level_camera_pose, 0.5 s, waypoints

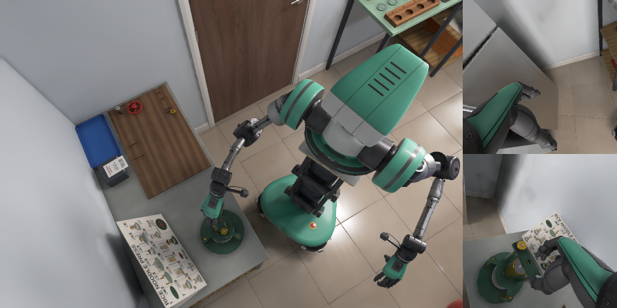R -128 1294 275, -1 100 0, -43 0 -90, 42, tips 15 18 124, 24 75 125, 7 75 126, -10 40 66, -22 39 59. L 571 1489 71, 0 100 2, 49 -2 87, 96, tips 15 12 123, 21 -101 126, 4 -106 126, -13 -107 122, -28 -104 102. Base. Camera 1609, -5 92 39, 100 5 0
R468823319499600500457500410042t500500500i500500500m500500500r500500500l500500500 L643872268500600502549498587096t500500500i500500500m500500500r500500500l500500500 B500500500

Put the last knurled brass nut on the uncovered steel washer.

R455828346500600500464500407042 L643872268500600501549499587096i500496499
